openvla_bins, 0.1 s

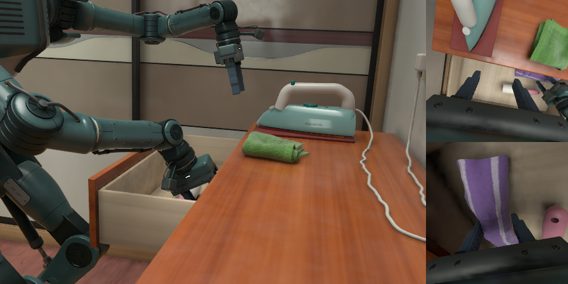R -4 152 1020, 48 80 35, -87 38 30, 55. L 70 -148 1205, 21 96 18, -22 23 -95, 65. Base. Camera 993, 4 -97 -24

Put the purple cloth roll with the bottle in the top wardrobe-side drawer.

121 118 125 130 125 139 127 128 128 128 128 128 128 150 128 128 128
